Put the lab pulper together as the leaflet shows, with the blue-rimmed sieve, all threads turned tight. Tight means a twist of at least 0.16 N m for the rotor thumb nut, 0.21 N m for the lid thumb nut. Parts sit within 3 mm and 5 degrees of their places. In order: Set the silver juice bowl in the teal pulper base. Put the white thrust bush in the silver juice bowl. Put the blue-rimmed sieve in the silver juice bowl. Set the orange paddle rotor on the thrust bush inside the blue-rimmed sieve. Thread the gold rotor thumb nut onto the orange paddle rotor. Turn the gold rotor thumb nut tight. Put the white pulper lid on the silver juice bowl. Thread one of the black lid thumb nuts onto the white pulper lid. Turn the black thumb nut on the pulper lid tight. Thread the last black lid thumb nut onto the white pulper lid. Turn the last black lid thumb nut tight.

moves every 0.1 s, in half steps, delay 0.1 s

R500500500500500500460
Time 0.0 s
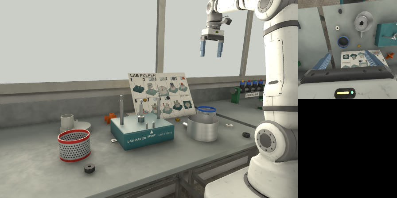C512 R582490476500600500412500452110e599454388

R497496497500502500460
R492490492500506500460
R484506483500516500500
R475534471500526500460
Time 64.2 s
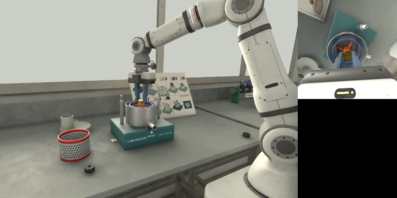C512 R495541431501600500585500447027e571459385

R500500500500526500492
R500500500500574500500
R500500500500608500500
R500500500502618499500
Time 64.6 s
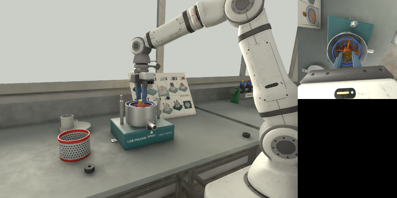C512 R495541431500600500561499421026e571459385

R500500500502618499500
R500500500502618499500
R500500500503620501500
R500500500503620501500
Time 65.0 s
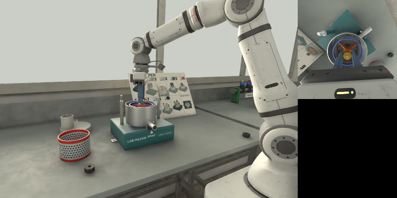C512 R495541431501600500476500403026e571459385

R500500500502620499500
R500500500502620499500
R501500502502618499500
R501500502502618499500
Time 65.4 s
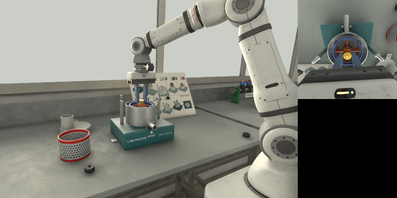C512 R495541431500600500409500458026e572459385

R501500502502620499500
R501500502502620499500
R501500502500620500500
R501500502500618500500
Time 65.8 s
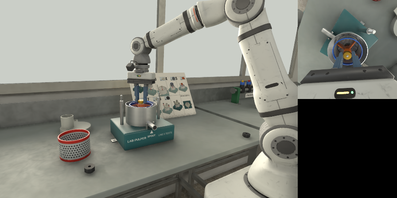C512 R495541431500600500410500545026e572459385

R501500502502618499500
R501500502502620499500
R501500502502620499500
R503500501502620499500
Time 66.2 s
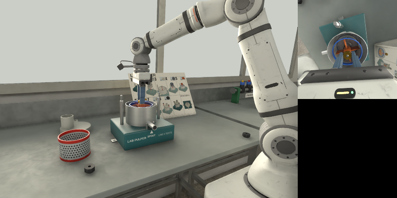C512 R495541431500600500479500598026e571459385

R503500501502592499500
R502500499502544499500
R502500499502512499500
hold
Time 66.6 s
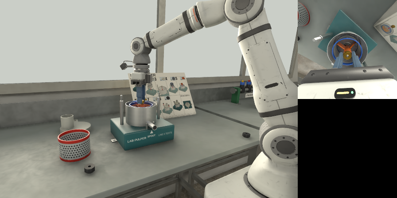C512 R495541431500600500531500595026e571459385

hold
R502500499500500500510
R502500499500500500507
hold
R500500500
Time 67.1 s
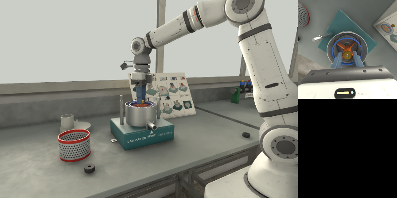C512 R495541431500600500532500595035e572459385

R498500501500472500500
R500500500500426500500
R500500500500394500500
R500500500500382500500
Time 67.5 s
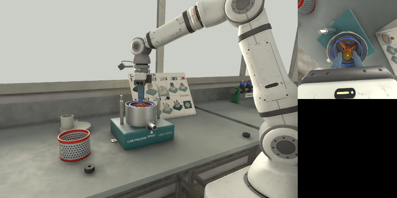C512 R495541431500600500496500600033e571459385

R500500500499380498500
R500500500499382498500
R500498500498382501500
R500498500498382501500
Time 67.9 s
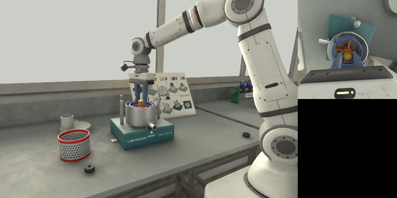C512 R495542431501600500420500560033e571459385

R500500500500382500500
R500500500500382500500
R500500500497380499500
R502500499497380499500
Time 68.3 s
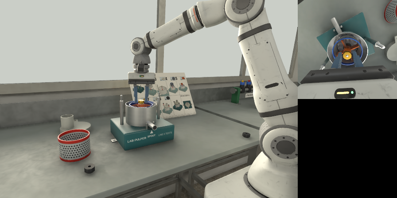C512 R495541431500600500403500475033e572459385

R500500500500382500500
R500498500500382500500
R500500500500382500500
R500500500498382501500
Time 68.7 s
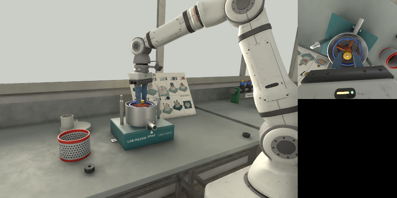C512 R495541431500600500458500409033e571459385

R502498499498382501500
R500500500500382500500
R500500500500380500500
R500500500500380500500
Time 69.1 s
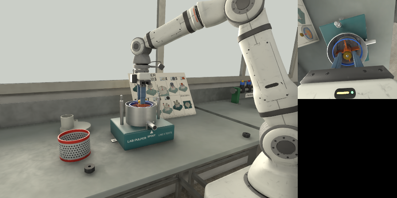C512 R495541431500600500544500410033e572459385

R500500500500382500500
R500500500500382500500
R500500500500408500500
R500498500500456500500
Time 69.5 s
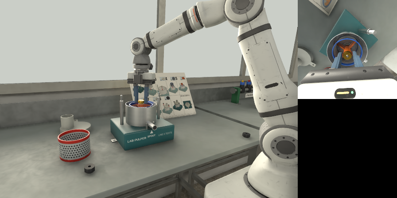C512 R495542431500600500597500476033e571459385

hold
R500500500
R500500500500500500500
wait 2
R502500499500500500488
hold
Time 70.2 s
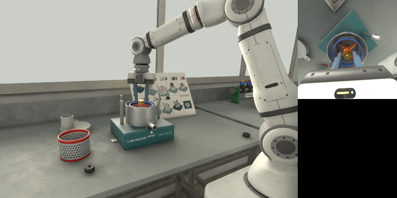C512 R495541431500600500599500487033e571459385

hold
hold
hold
hold
R500500500500526500492
